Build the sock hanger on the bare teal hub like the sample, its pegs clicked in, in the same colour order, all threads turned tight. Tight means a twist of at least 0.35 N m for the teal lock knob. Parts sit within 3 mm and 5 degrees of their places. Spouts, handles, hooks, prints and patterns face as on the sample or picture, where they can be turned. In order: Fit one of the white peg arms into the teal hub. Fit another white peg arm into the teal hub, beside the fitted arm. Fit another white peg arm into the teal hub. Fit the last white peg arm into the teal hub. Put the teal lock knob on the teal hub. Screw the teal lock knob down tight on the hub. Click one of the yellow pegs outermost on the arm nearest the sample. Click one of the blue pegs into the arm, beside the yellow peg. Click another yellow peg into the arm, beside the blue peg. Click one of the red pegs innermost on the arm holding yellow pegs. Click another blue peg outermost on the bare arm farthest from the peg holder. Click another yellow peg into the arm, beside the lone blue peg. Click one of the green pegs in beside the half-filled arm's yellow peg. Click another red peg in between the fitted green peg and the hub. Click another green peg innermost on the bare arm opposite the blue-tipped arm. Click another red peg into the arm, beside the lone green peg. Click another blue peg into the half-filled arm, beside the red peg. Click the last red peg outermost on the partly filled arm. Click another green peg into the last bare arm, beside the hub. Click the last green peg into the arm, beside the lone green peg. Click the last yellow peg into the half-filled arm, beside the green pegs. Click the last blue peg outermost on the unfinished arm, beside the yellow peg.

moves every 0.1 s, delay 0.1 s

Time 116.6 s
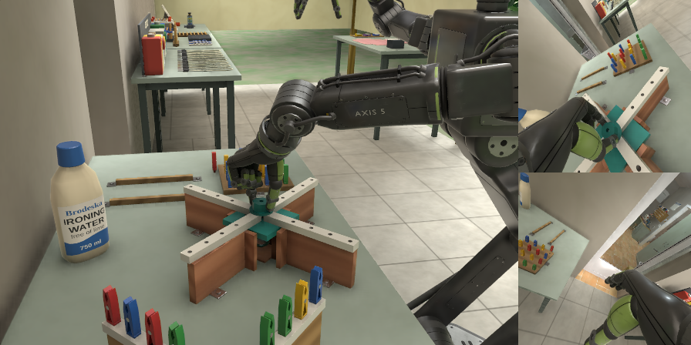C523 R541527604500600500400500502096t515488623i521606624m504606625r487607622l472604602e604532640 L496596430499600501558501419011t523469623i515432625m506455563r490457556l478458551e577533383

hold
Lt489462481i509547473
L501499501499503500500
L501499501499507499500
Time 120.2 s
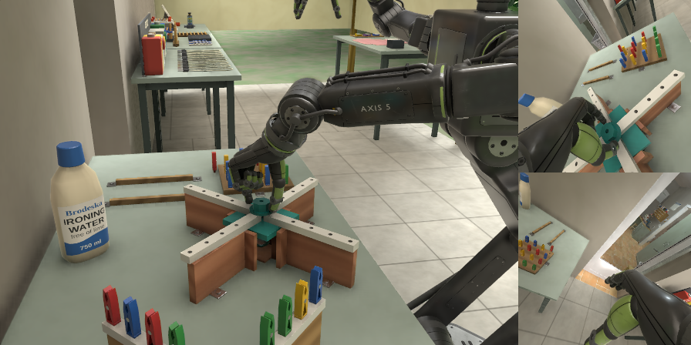C523 R541527604500600500400500502096t515488623i521606624m504606625r487607622l472604602e604532640 L496597431500600499578499438027t518482624i514423625m506456568r490459559l478460553e580532381

L501499501501468500500t499499500m500500504r500501503e502500499
L500499500500467500500m500499503r500500502l500500502e498508500
L500499499500466501500t500499500m500500502r500500502
L500498499500468501500t499496500i500505500r500500503l500500503
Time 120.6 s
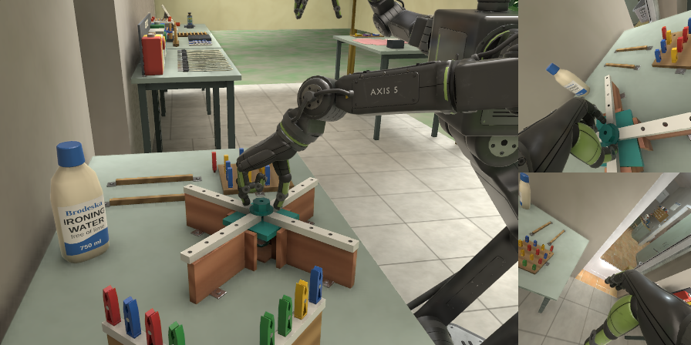C523 R541527604500600500400500502096t515488623i521606624m504606625r487607622l472604602e604532640 L496597431501600500598499482027t516482624i515424625m506456573r490460564l478461557e579533381

L500498500500481501500r500500502
Lt500496500i501505500
L501499500500499500500t500497500i500505500
Lt500497500i500505500
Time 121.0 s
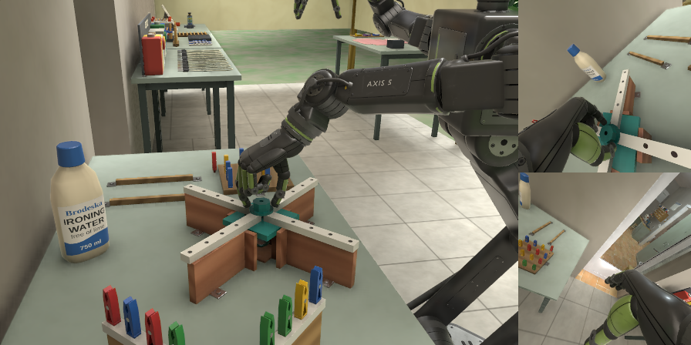C523 R541527605500600500400500502096t515488623i521606624m504606625r487607622l472604602e604532640 L496597432500600500600500505020t515478624i515429625m506457574r490460566l478461560e577533382

L501499499t500497500i500505500
Lt500497500i500505500
Lt500500501i500501500
Lt501489498i502513497m500500499r500500499l501500499
Lt503472490i505529488m500500497r500500497l501500497
Lt505458480i508541477
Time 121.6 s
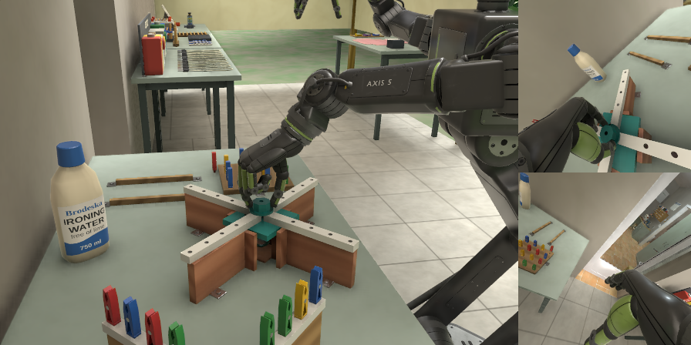C523 R541527605500600500400500502096t515488623i521606624m504606625r487607622l472604602e604532640 L496597431500600500600500505014t515474624i515434626m506457573r490460566l479461559e577533382

Lt505458480i508541477m500500497r500500497l501500497
L501499500500501500500t505457479i509542476m500500497r500500497
L501498500500505500500t505458479m500500497r500500497l500500498
L501499500500509500500m500500497r500500497l500500498
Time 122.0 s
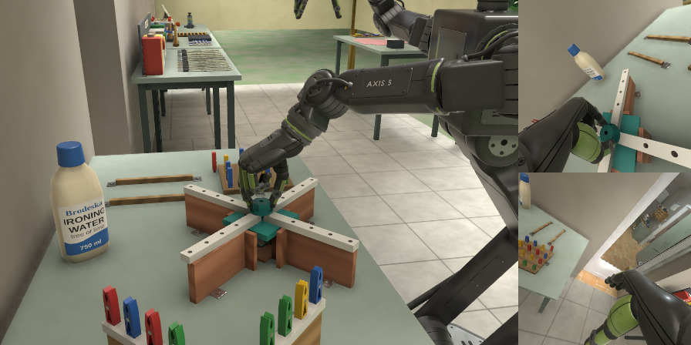C523 R541527604500600500400500502096t515488623i521606624m504606625r487607622l472604602e604532640 L496597431500600500600500504012t516473624i515435625m507457569r490460562l479460556e578533382

L501499500500512500500i509543476m500500497r500500497l500500498
L501499500500513500500
L500499500500514500500t501460480m500500497r500499498l500499498
L501499501500515500500
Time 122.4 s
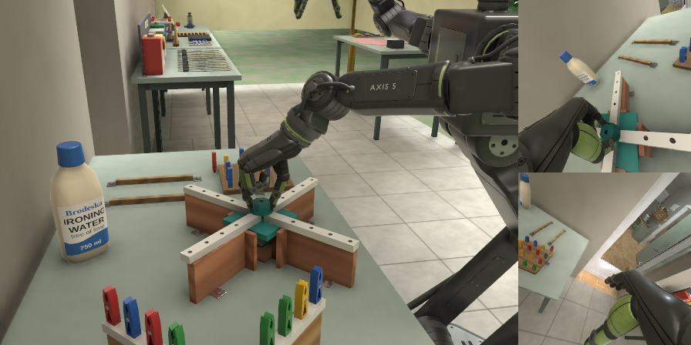C523 R541527604500600500400500502096t515488623i521606624m504606625r487607622l472604602e604532640 L496597431500600500599500486012t520472624i515434625m507457566r490460559l479460553e580533381

L501499502500515500500
L501499502501515500500i509544475m500499499r500499499l500499499
L501499502501515500500t495460480
L502499503500515500500e499496501
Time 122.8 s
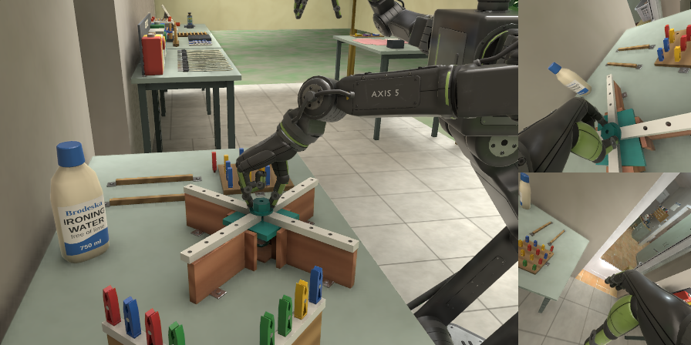C523 R541527604500600500400500502096t515488623i521606624m504606625r487607622l472604602e604532640 L496597431500600500594500466011t525471623i515434625m507456563r490459557l478459552e581534380

L502499503500515500500t491461481m500499499r499499499
L502499504500515500500
L503499504500516500500t487461481r499499499
L503499505500516499500
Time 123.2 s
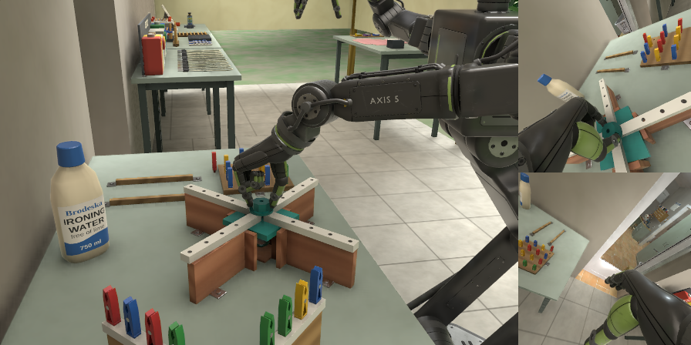C523 R541527604500600500400500502096t515488623i521606624m504606625r487607622l472604602e604533640 L495597430499600500585501448010t529470623i515434625m507455562r490458556l478459551e581534381

L503499505500514499500t484462481r500499499
L503499505500511499500t483463481
L503499505500507499500t482462481i509545474
hold
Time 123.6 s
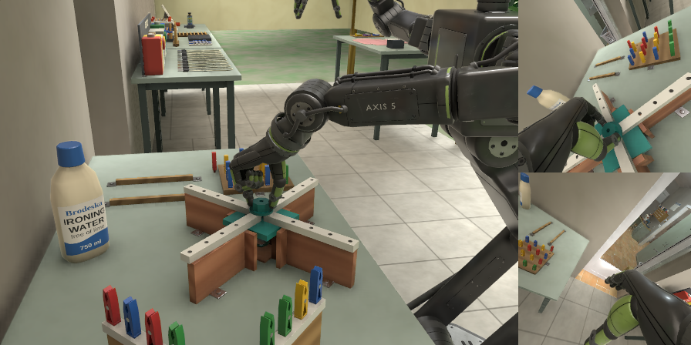C523 R541527604500600500400500502096t515488623i521606624m504606625r487607622l472604602e604533640 L495597430499600500576500436010t530469623i515434625m507455562r490457556l478459551e580534381

hold
L503499503i508547472
L499499499500503500500t488463481
L498499498500506500500
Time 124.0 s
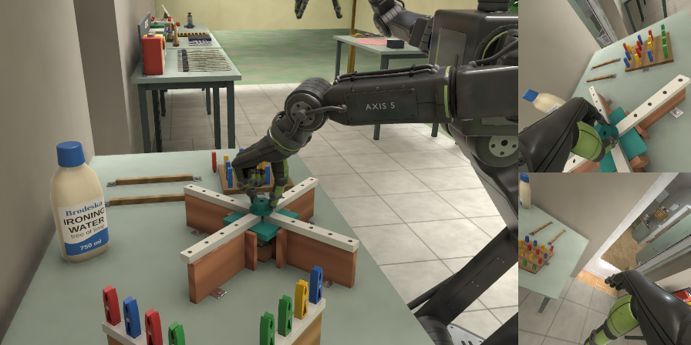C523 R541527605500600500400500502096t515488623i521606624m504606625r487607622l472604602e604533640 L497597432500600500575500434010t522469623i515434625m507455562r490457556l478459551e579534381

L499499498500508500500
L499499498499508500500
L498499498499507500500
L498499498500506500500
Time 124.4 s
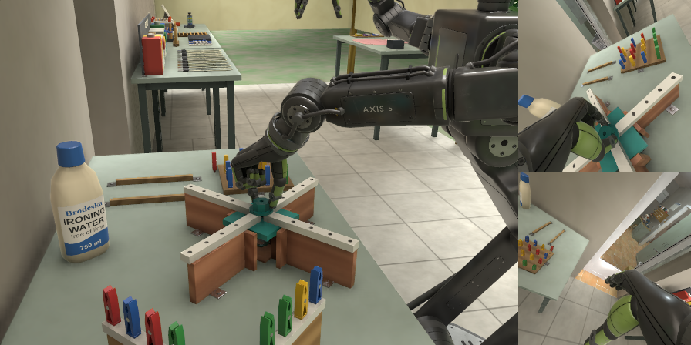C523 R541527605500600500400500502096t515488623i521606624m504606625r487607622l472604602e604533640 L497597432500600500568500427009t522469623i516435625m507455562r490457556l478459551e578535382

L500500499500500500500
hold
hold
hold
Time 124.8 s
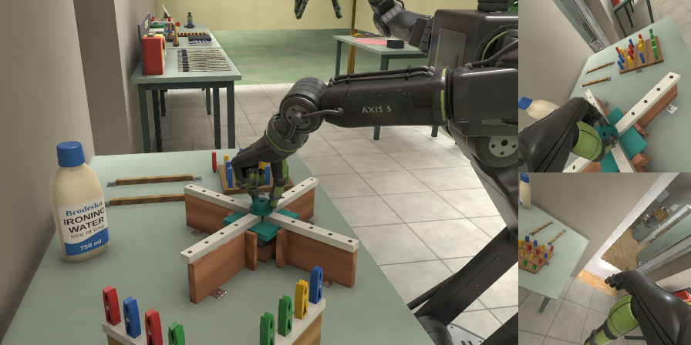C523 R541527605500600500400500502096t515488623i521606624m504606625r487607622l472604602e604533640 L497597432500600500569500427009t522469623i516435625m507455562r490457556l478459551e578535382

hold
L500499498500504500500
L500499499500508500500
L500500499499511500500
L501499499500499500500
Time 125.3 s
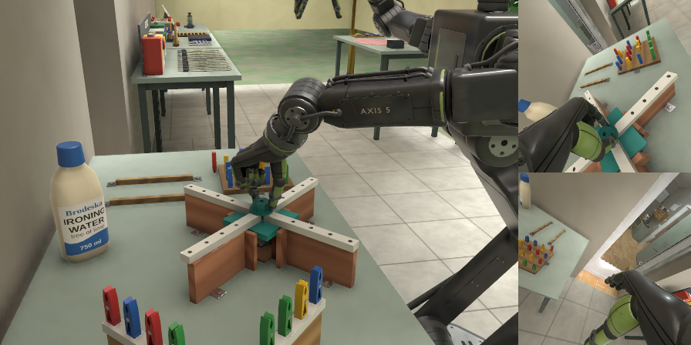C523 R541527605500600500400500502096t515488623i521606624m504606625r487607622l472604602e604533640 L497597432500600500564500423009t523469623i516435625m507455562r490457556l478459551e577536382

hold
hold
L500499499
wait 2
L500499499500504500500
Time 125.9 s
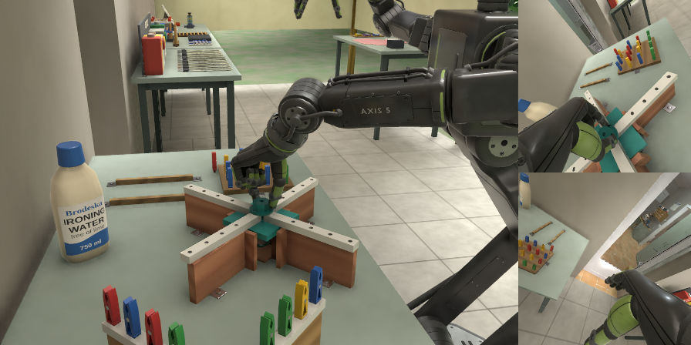C523 R541527605500600500400500502096t515488623i521606624m504606625r487607622l472604602e604533640 L497597432500600501566500425009t522469623i516435625m507455562r490457556l478459551e578536382

L500499499500508500500
L500499499499511500500
L500499499499512500500
L496499496500510501500t492464481i504536479
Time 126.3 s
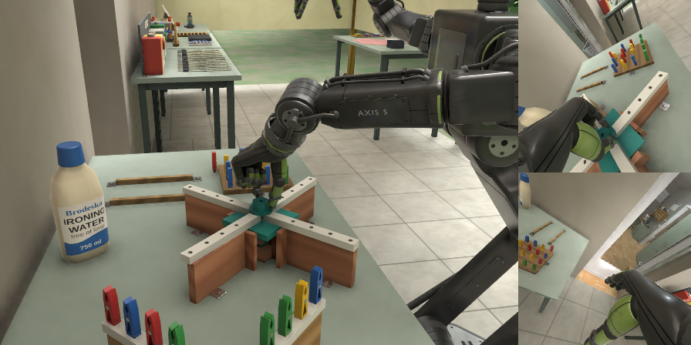C523 R541527605500600500400500502096t515488623i521606624m504606625r487607622l472604602e604533640 L498597433501600500557499418004t517468623i518442623m507455562r490457556l478459551e576536383

L495499495500507501500
L494499494500505501500t504464481i505531481
L491498496500504502500t507463481i504520487
L491499497500504501500
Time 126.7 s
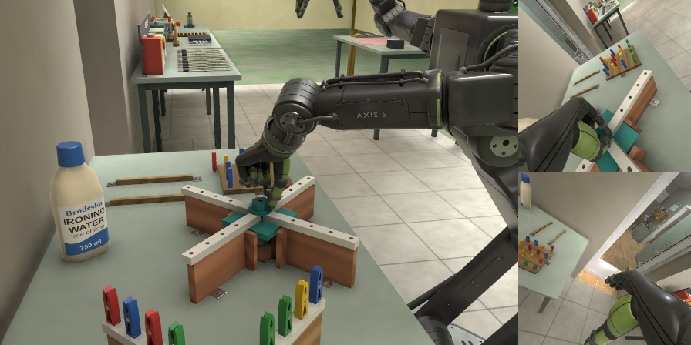C523 R542526604500600500400500502096t515488623i521606624m504606625r487607622l472604602e604533640 L500597433501600500550500413000t513464622i519458618m507455562r490457556l478459551e576537383

L490499497500504501500t507463480i505522486
L490499497499505501500t501499502i497485507m500501506r500502505l501501504
L490499496499507502500t501495502i497488507m500502512r500503510l501502508
L490500496500505502500i498489506
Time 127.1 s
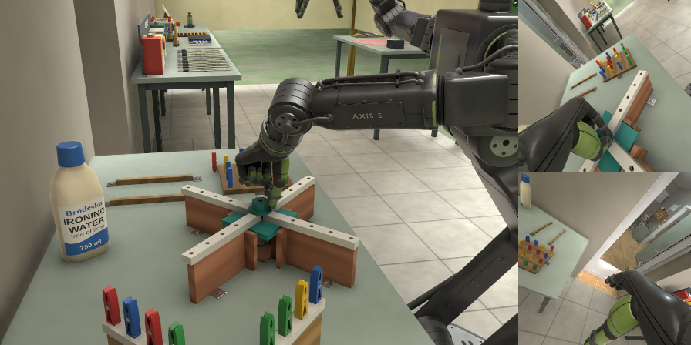C523 R542526605500600500400500502096t515488623i521606624m504606625r487607622l472604602e604533640 L500597433501600500542499409000t514466624i519458620m507456566r490459559l479459553e574538384

Lt501491499i498491505
Lt502482494i500499500m499500500
Lt504465485i503515491m500500497r500499498l500500498
L490501497500500501500t507452472i506527479r500500497
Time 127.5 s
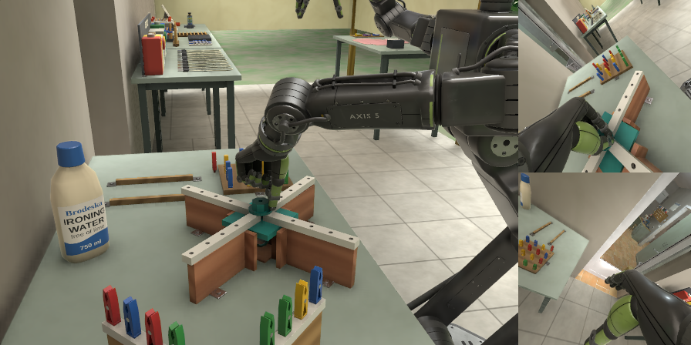C523 R542527605500600500400500502096t515488623i521606624m504606625r487607622l472604602e603533640 L500596433501600500538500408000t515465625i519458621m506457573r490460565l479461559e574538384

L490501497500503501500t507451471i506528478m500500497r500500497l501500497
L490501496500506501500t507452472i506527479m500500497r500500497
L490501497500510501500m500500497r500500497l501499498
L490501497500512501500m500500497r500500497l500500498e488500508
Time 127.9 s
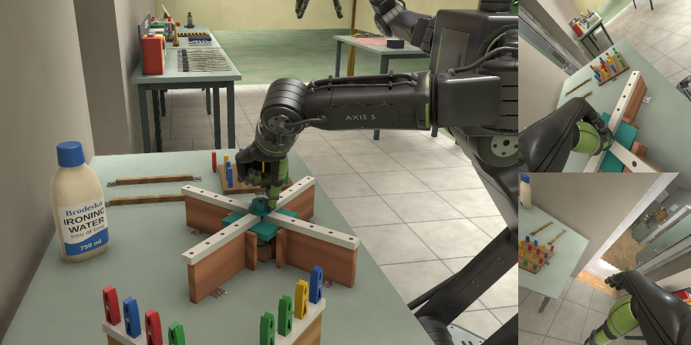C523 R542526605500600500400500502096t515488623i521606624m504606625r487607622l472604602e603533640 L500596433501600500530500404000t515465625i519458621m506457569r490460561l479460555e572538385

L490501497500514502500m500500497r500499497l500500498e486498509
L489501497499514502500m500500497r500499497l500500498
L489501498499514501500t506452471m500500497l500499498
L489501498500514501500m500499498r500499498l500499498
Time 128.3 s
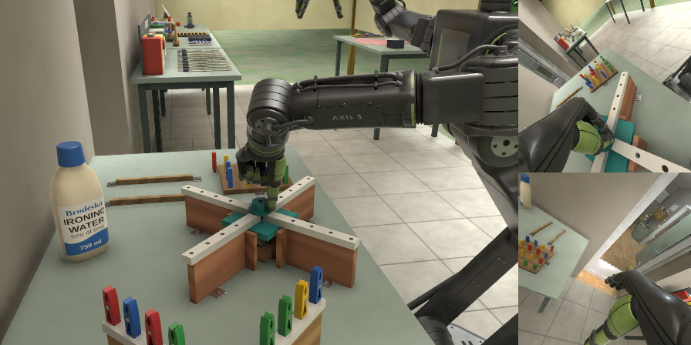C523 R542526605500600500400500502096t515488623i521606624m504606625r487607622l472604602e603533640 L500596433501600500512500401000t517465625i519458621m506457565r490459558l479460553e568538388

L490501498500514502500m500499498
L490501499500514502500r500499499l500499499
L490501499500514501500m500499499r500499499
L489501500500514501500t503454472
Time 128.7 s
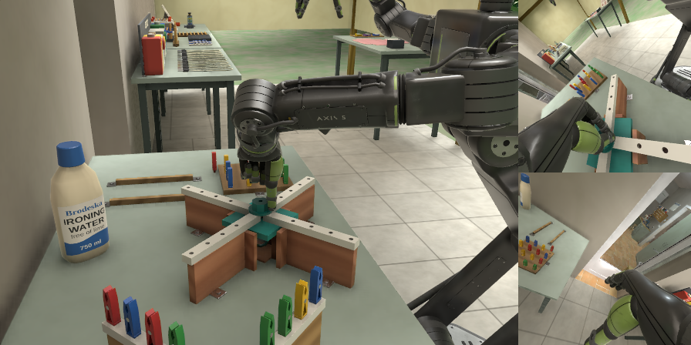C523 R542526604500600500400500502096t515488623i521606624m504606625r487607622l472604602e603533640 L500596432502600500488500401000t520463625i519458621m506455563r490458556l478458551e563539392

L489501500500515502500i507528478r499499499
L489501500500515502500
L489501500500512502500
L489501501500510502500
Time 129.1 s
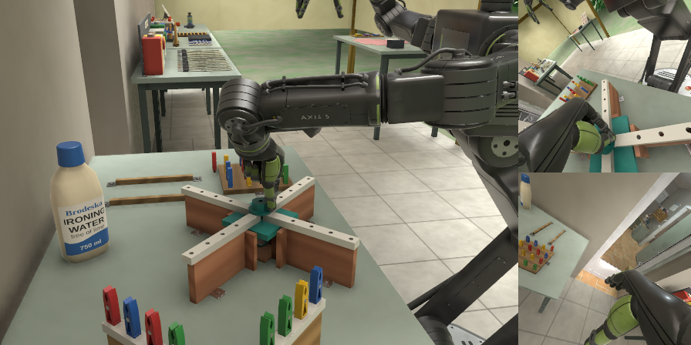C523 R542526604499600500400499502096t515488623i521606624m504606625r487607622l472604602e603533640 L500596432502600500468501405000t521463625i518457622m506455563r490457556l478458551e558540397

L489501501500507502500
hold
hold
L492500501t500456475i506528480
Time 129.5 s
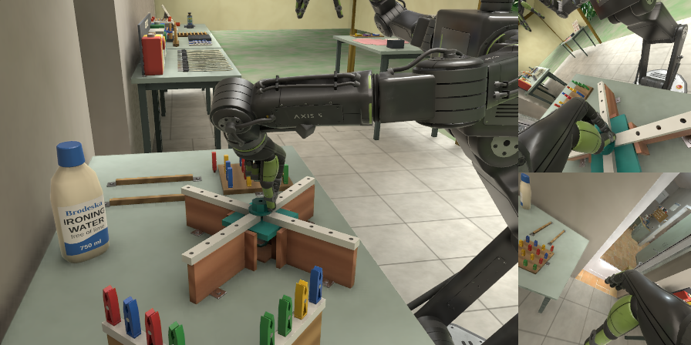C523 R542526604500600500400500502096t515488623i521606624m504606625r487607622l472604602e603533640 L500596432502600500462501407000t521463625i518456622m506455563r489457556l478458551e557540398

L496500500500499502500t500461480i505524484
L500498499500494502500t498470486i503515490m500501502r500501502l500501501e510495489
L503496499500487501500t496487495i500500499m500501506r500502506l501503503
L503495499500481501500t491517500i497477503m500502508l501502507
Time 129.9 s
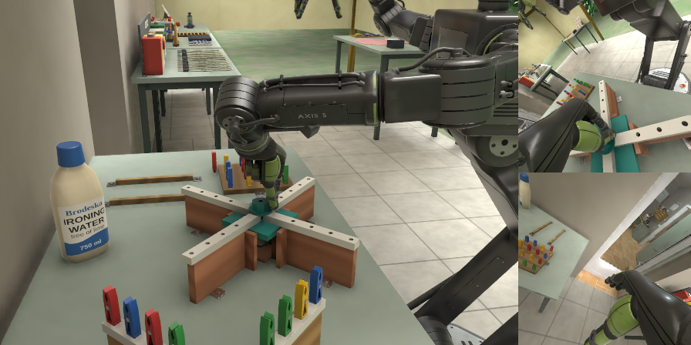C523 R541527605500600500400500502096t515488623i521606624m504606625r487607622l472604602e604532640 L500596432500600500471500404000t524459624i518454622m506456565r490459558l478460552e561539394

L503495499501479501500t492508500i498486503m500501506
L503496499501486500500t494517500i498478502m500500503r500500502
Lt498514501i499483501m500500502r500500502l500500502
L501499500t499512500i499487500m500500502
